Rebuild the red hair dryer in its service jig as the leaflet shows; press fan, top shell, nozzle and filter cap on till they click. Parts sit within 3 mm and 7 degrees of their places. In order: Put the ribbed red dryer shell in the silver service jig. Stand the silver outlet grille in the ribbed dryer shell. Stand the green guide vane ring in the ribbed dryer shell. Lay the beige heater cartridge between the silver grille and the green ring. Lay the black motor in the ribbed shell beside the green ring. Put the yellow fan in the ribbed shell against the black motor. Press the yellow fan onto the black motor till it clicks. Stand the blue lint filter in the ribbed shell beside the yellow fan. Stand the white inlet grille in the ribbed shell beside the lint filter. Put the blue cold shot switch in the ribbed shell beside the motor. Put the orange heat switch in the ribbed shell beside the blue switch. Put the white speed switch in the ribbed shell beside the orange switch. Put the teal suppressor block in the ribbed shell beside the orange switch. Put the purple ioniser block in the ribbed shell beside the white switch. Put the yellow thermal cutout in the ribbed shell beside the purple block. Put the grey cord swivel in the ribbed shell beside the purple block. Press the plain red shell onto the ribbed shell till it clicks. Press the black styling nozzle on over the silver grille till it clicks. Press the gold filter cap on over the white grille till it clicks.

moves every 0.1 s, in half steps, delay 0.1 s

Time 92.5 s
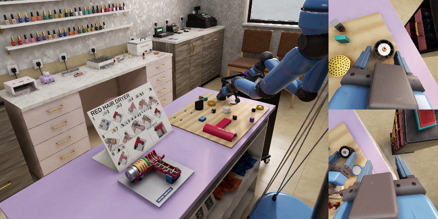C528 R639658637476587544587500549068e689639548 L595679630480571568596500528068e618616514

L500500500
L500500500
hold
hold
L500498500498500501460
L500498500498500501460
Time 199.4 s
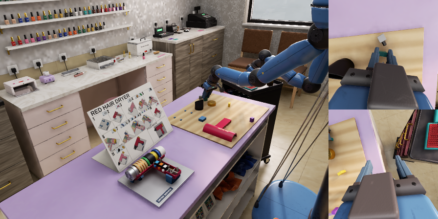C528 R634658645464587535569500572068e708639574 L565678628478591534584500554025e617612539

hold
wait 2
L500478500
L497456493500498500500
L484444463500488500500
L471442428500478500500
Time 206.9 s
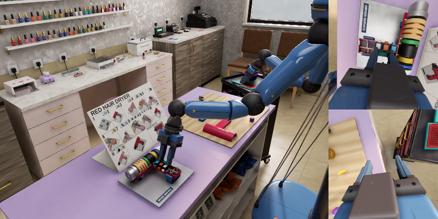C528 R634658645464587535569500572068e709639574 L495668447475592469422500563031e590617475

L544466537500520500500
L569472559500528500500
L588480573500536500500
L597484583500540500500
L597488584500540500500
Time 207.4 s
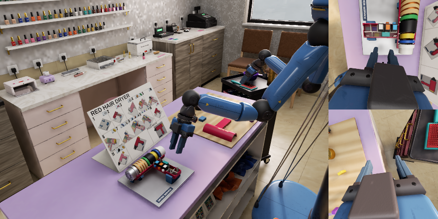C528 R634658645464587535569500572068e708639574 L510661459468591475437500578031e605628479

L597492584500542500500
L600494585501542497500
L600494585501542497500
L600496585500542500500
L601498587500542500500
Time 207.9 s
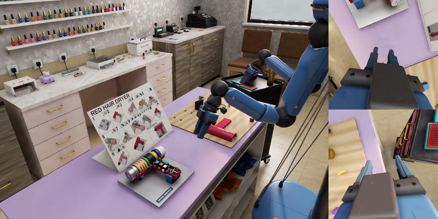C528 R634658645464587535569500572068e708639574 L537658482461591489471500596031e632638483

L601498587501542497500
L601500587501542497500
L601500587500542500500
L602500585500542500500
L603502586502542499500
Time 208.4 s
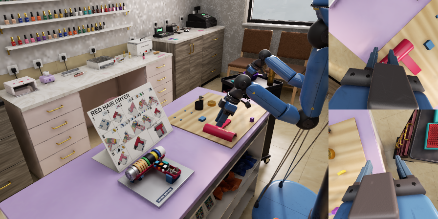C528 R634658645464587535569500572068e708639574 L564657506459591504510500599031e655640480

L603504586502542499500
L603504586502542499500
L603506586501542497500
L603508586501544497500
L599510584502542499500
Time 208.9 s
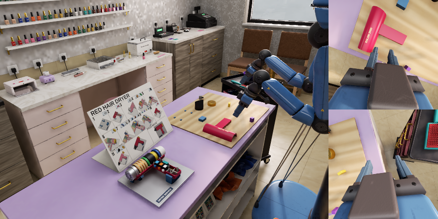C528 R635658645464587535569500572068e708639574 L592658529464591519547501588031e665638467

L592510576502538499500
L584512568501534497500
L568516558501528497500
L555520546502522499500
L534524529502514499500
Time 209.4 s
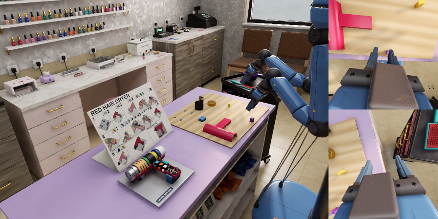C528 R635658645464587535569500572068e708639574 L616661549472591530573501568031e657638462

L516526513
L506522504
L501514502500502500500
L500508500
hold
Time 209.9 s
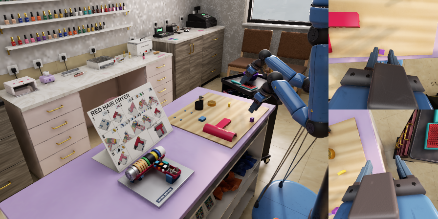C528 R634658645464587535569500572068e709639574 L620666553474591532578500563031e656637461

hold
hold
hold
L500516500500498500500
L500532500
L499540498499498498500
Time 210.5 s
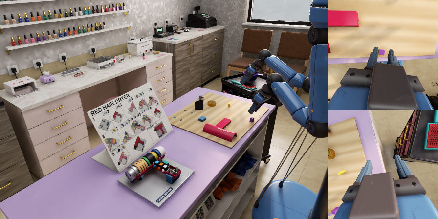C528 R635658645464587535569500572068e709639574 L620669553474591532577500563031e656637460

L500540500
L500530500
L502518499
L502508499
hold
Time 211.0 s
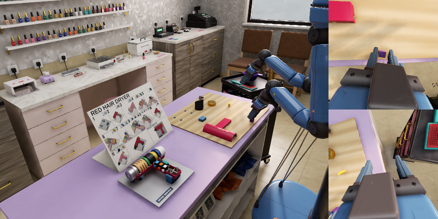C528 R634658645464587535569500572068e709639574 L620677553475592531577500564031e657637458

L500500500
hold
hold
L500500500500500500469
hold
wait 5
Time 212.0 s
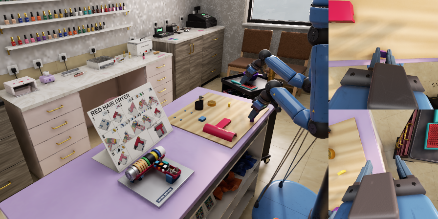C528 R634658645464587535569500572068e709639574 L620677553475592531577500564019e657637458

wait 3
L499480498
L496458495
L474444476
L452440453500498500500
L430448434500496500500
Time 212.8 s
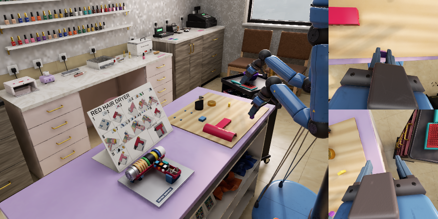C528 R634658645464587535569500572068e709639574 L618670550475592531577500564019e658637459

L417460423501494502500
L411468419499494503500
L412474416498494501500
L409480415
L406484414498496501500
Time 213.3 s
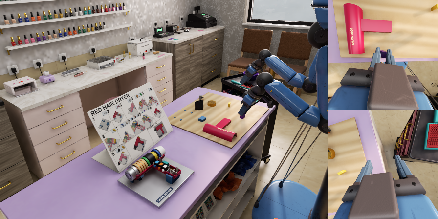C528 R635658645464587535569500572068e709639574 L596659530474591531574499567019e670637466

L406486412498494501500
L406486412498494501500
L406488412498494501500
L405490410498494501500
L405492410498494501500
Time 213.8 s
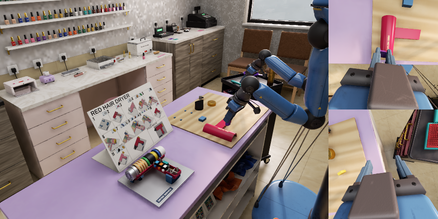C528 R635658645464587534569500572068e709639574 L571655506472591530572499570019e657640481

L406492412
L404492413498496501500
L403494411498494501500
L405496410498494501500
L406496412498494501500
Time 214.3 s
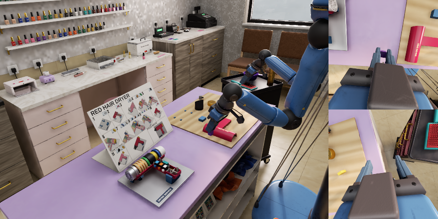C528 R634658645464587534569500572068e709639574 L545653482471591529569499573019e631638478

L406498412498494501500
L406500412498494501500
L406500414498494501500
L407502416
L414504422498496501500
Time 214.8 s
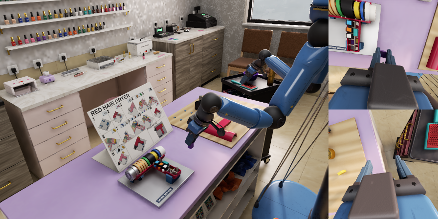C528 R634658645464587534569500572068e709639574 L520653458470592527565499576019e608628467

L424508430498494501500
L439512444
L452514455
L468520472501498502500
L484524487
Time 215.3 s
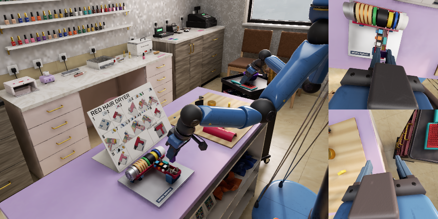C528 R634658645464587535569500572068e709639574 L501655441469592526563499577019e592614457

L494522496498498501500
L500514500
L501508502
hold
hold
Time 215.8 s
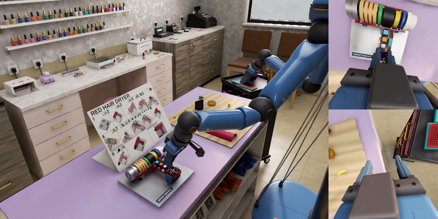C528 R634658645464587535569500572068e709639574 L499660439469592525562500578019e591613456

hold
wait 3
L501504502
L500508504
L500512504
L501514502
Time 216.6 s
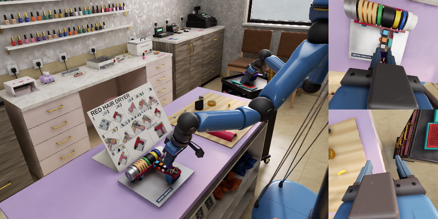C528 R634658645464587535569500572068e709639574 L499662440469592525562500578019e591613456

L500516500
L500514500
L500508500
L501506497
L498504496
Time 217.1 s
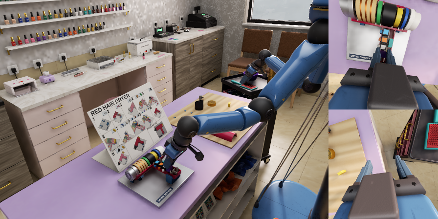C528 R634658645464587535569500572068e709639574 L499665440469592525563500578019e591613456

L498502494
L500502496
L505502496
L507502495
L505504496
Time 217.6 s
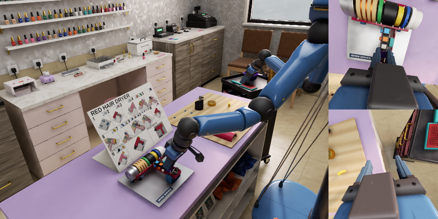C528 R635658645464587535569500572068e709639574 L499666439469592525563500578019e591613456

L504508498
L503512501
L501512502
L499508503
hold
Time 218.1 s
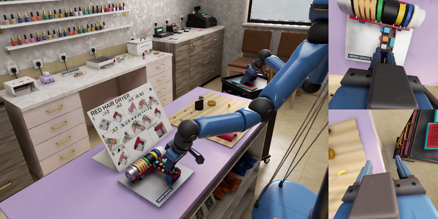C528 R634658645464587535569500572068e708639574 L499668439468591525562500578019e591614456

L500502500
hold
hold
L500502500500500500510
L500502500500500500506
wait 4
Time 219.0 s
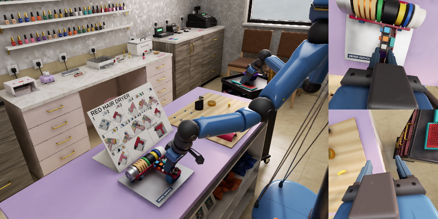C528 R635658645464587535569500572068e709639574 L499669439469592525562500578025e591613456

hold
hold
L500496500
hold
hold
hold
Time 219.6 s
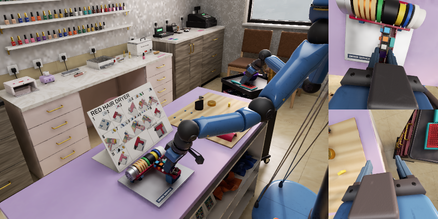C528 R634658645464587535569500572068e709639574 L499668439469592525562500578025e591613456

L507486510500500504513
L516472526497500508500
L533472556496496506500
L550476585497496503500
L561478602496494502500
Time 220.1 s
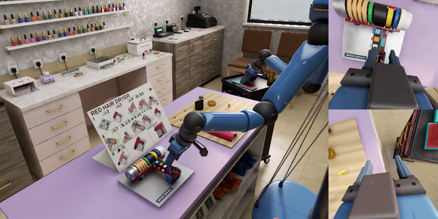C528 R634658645464587535569500572068e708639574 L504664447464591522561505579038e597620461

L566482609497494499500
L568488612499494498500
L568492612501494497500
L568494612500494496500
L570494611500494496500
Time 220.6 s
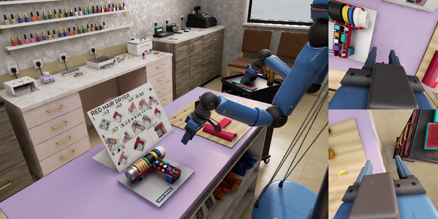C528 R634658645464587535569500572068e709639574 L522659477463591518556506583038e616633476

L571494613502494495500
L571496613503494492500
L569496614502494490500
L571498613502494490500
L571498613503494492500
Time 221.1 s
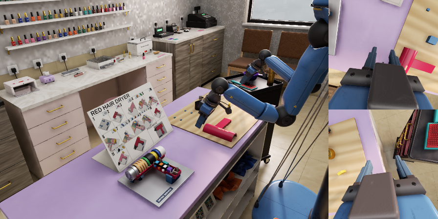C528 R635658645464587535569500572068e708639574 L541658508468593517551502586038e630638485

L571498613502494490500
L571500613502494488500
L571500613502494488500
L571500613502496488500
L571502613502496488500
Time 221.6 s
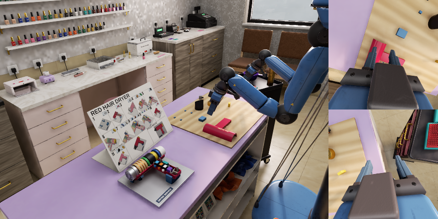C528 R635658645464587535569500572068e708639574 L560658538475596515546498589038e635638491

L572504613501494487500
L572502613501494487500
L572504613498494486500
L571504613496494486500
L571506613496496486500
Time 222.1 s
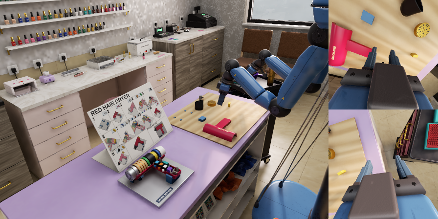C528 R634658645464587535569500572068e708639574 L579659569485598513540494592038e633636502

L571508609496496486500
L564508599494494487500
L558508588493496488500
L549512573491496489500
L540516557492496491500
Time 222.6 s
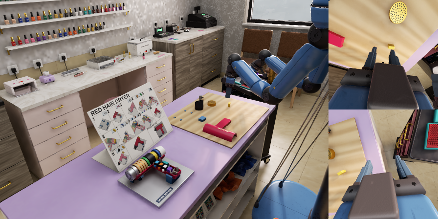C528 R635658645464587535569500572068e708639574 L596661596496600506535496594038e631629521

L524522535493498494500
L511524515494500496500
L504520505
L502512499
L499506498
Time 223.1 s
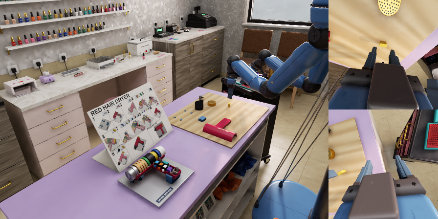C528 R634658645464587535569500572068e709639574 L601667602500600500534500594038e631624530

L500502500
hold
hold
hold
L500516500
L498532501
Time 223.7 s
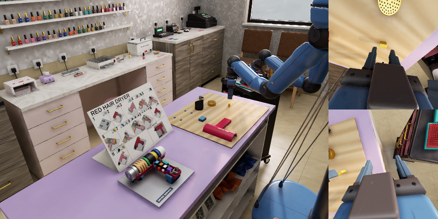C528 R634658645464587535569500572068e709639574 L601667602500600500534500594038e631624529

L500540500
L500538500
L500528500
L500518500
hold
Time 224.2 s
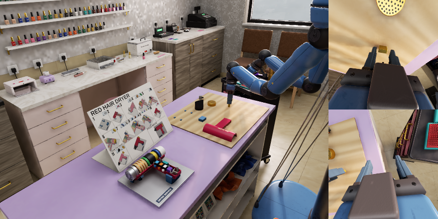C528 R634658645464587535569500572068e709639574 L601677602500600500534500594038e631625528

L500502500
L500500500
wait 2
L500500500499502498462
hold
L500498500500500500500
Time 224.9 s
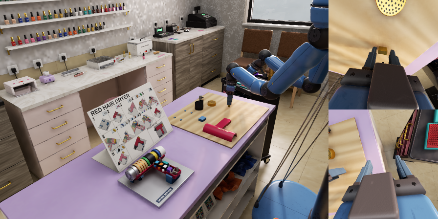C528 R634658645464587535569500572068e709639574 L601678602500600500534500594038e631625528

hold
hold
hold
hold
hold
L499478498503500501500
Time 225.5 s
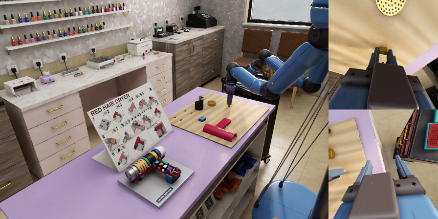C528 R634658645464587535569500572068e709639574 L601678602500600500534500594025e631625528

L495456493505498502500
L478444470514492507500
L458442442522486510500
L442448416522480510500
L434460398517476508500
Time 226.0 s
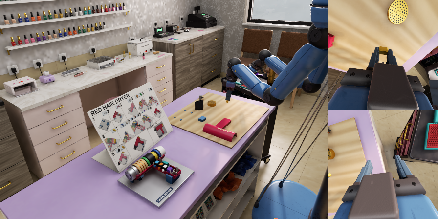C528 R635658645464587534569500572068e708639574 L594665594494599513527490596025e632629520

L429472391509476507500
L427478390505476507500
L428480389503474507500
L428482389502474506500
L428484387500474504500
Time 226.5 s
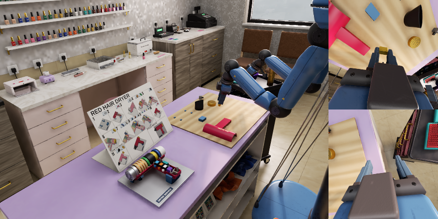C528 R634658645464587534569500572068e708639574 L575658564484597519505482598025e633636502

L427488386500474504500
L427490386498474505500
L428490383498474505500
L428490383497474503500
L429492385496474502500
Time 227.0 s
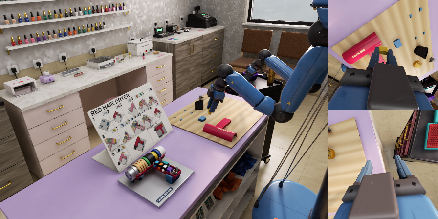C528 R634658645464587534569500572068e709639574 L556654533477596514483481597025e631637493

L427494386494474502500
L428494383494474501500
L428496383496472500500
L430496382497474499500
L430496382497474497500
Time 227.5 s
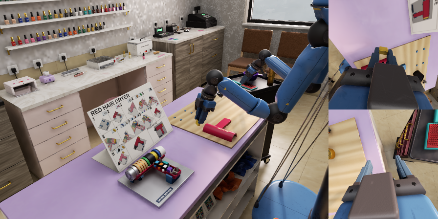C528 R634658645464587534569500572068e709639574 L536653502474596505460484590025e622635487

L430498384498474494500
L430500384498474494500
L430500384498474494500
L431502386499474492500
L435504389501476491500
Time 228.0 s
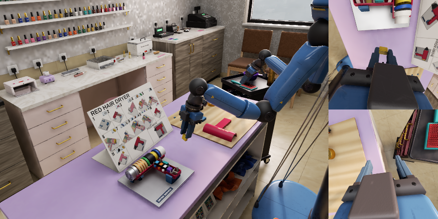C528 R634658645464587534569500572068e709639574 L518653471479598499439488578025e605628479

L440506397502478490500
L447508407503480488500
L457512425504482483500
L468514442503486481500
L483520466502492484500
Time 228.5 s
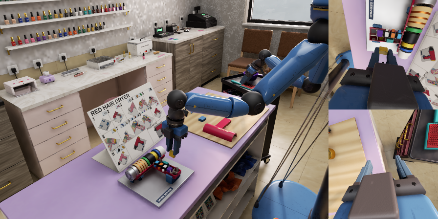C528 R634658645464587535569500572068e709639574 L503656446493600499424495565025e586612467

L494522485502496488500
L500520496
L502512499
L500506500
L500502500
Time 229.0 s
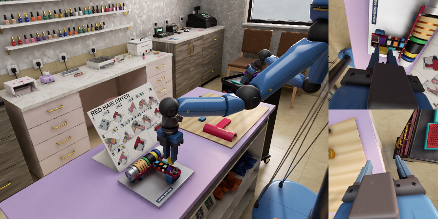C528 R634658645464587535569500572068e709639574 L502660443500600500422500563025e579603463

hold
hold
hold
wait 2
L500506500502500499500
L501514502
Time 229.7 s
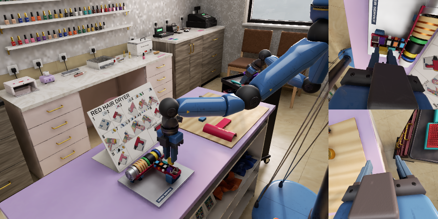C528 R634658645464587535569500572068e709639574 L502661443500600500422500563025e579603463

L498520501
L498522501
L500516500
L501508502
L503504503
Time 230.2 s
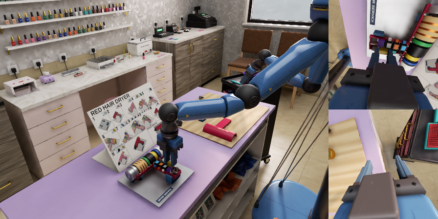C528 R634658645464587535569500572068e708639574 L502666443501600501422500563025e579602463

L504504505
L505504502
L506504498
L507504497
L507504497
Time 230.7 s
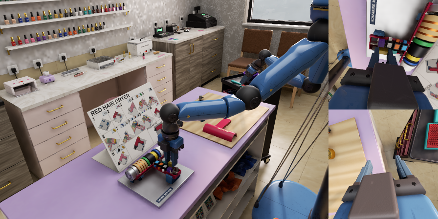C528 R634658645464587535569500572068e708639574 L503666443500600501422500563025e580604463

L504504498
L502506499
L500506500
L498504501
hold
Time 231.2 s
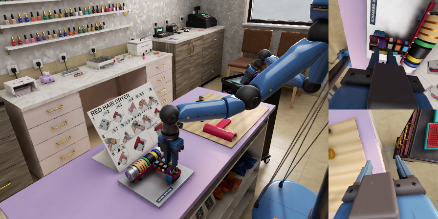C528 R634658645464587535569500572068e709639574 L503668443500600501422500563025e580603463

hold
hold
L500498500500502500510
L500498500500502500506
L500498500500500500500
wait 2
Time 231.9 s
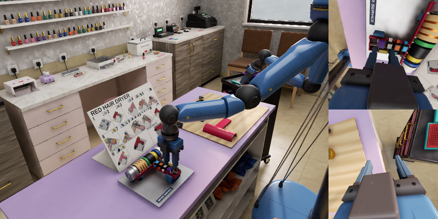C528 R634658645464587535569500572068e709639574 L502668444501600501422500563034e579603463

hold
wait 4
R500482500 L503488516501504502500
R500460500 L507476536499508503500
R499434503503500503500 L512474569498516505500
R499412503504500505500 L516476598497522508500
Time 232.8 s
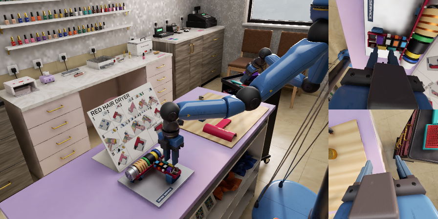C528 R634654645464587535569500572068e707639576 L503665447499600500424499565031e581606465

R497394503508500509500 L520480618498526510500
R494384507513500514500 L521484626498528510500
R491378508519500520500 L521488630498530510500
R490376511524500525500 L521490630498530510500
R490386511529500531500 L523492629498530510500
